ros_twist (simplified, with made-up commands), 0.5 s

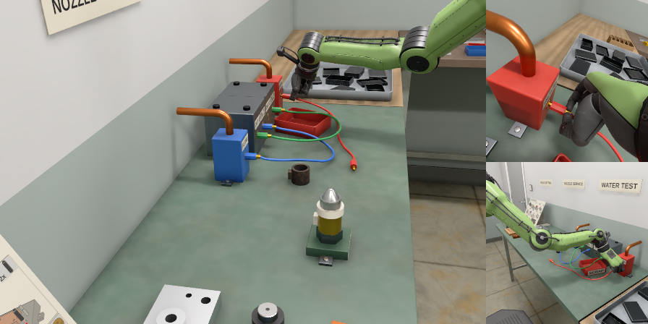R 541 -578 901, 30 2 -95, -12 -99 -6, 0, tips 17 37 106, 19 55 107, 7 43 66, -10 41 59. Base. Camera 453 854 1417, 16 -88 -45, -99 -15 -5

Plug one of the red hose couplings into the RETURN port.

twist: {linear: {x: 0.011, y: 0.003, z: 0.007}, angular: {x: 0.02, y: -0.03, z: 0.00}}
gripper: {position: 0.000}
thumb: {thumb_x: 0.001, thumb_y: 0.006, thumb_z: -0.001}
index: {index_x: 0.001, index_y: -0.003, index_z: -0.002}
middle: {middle_x: 0.000, middle_y: 0.002, middle_z: -0.003}
ring: {ring_x: 0.000, ring_y: 0.001, ring_z: -0.002}
cmd_vel: {linear: {x: 0.000, y: 0.000}, angular: {z: -0.002}}
